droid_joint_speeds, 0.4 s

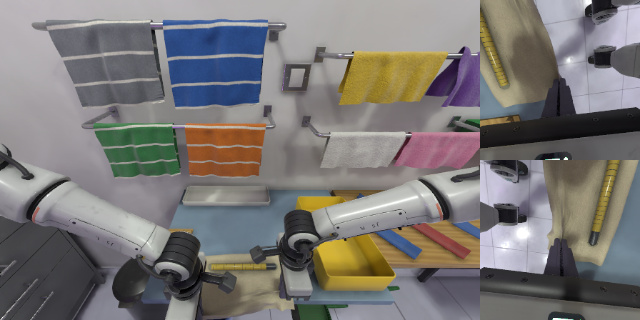R joints 97 28 -124 111 -96 59 -7, 384 -119 19, 0 0 -100, 100 -1 0, 2. L joints 100 24 -128 120 -99 56 5, 334 104 20, 0 0 -100, -100 2 0, 2. Torso joints 386. Base. Head 0 32. Camera 160 0 577, 85 0 -53, 0 -100 0

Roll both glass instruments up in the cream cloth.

[0.01, 0.01, 0.00, 0.01, 0.00, 0.00, 0.00, 0.99, 0.02, -0.01, -0.01, 0.02, 0.00, -0.01, 0.03, 1.00, -0.003, 0.000, 0.000, 0.000, 0.00, 0.00]
